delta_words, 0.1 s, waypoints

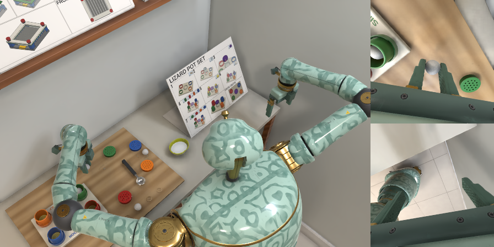R 391 1014 938, 0 100 -1, 81 1 58, 110. L -395 1135 723, -1 100 0, 13 0 99, 26. Base. Camera 1199, 0 77 64, 100 0 0

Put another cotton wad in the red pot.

R up 1 tipaway 1 L right 9 up 32 near 48 ccw 1 close 4 B500500500
